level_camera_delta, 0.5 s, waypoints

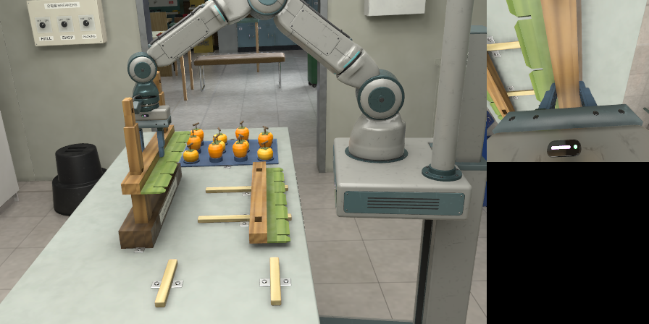R -263 423 1195, -1 100 0, -100 -1 4, 40. Base. Camera 581, -2 36 93, 100 5 0

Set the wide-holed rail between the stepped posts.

R500504500500500500515
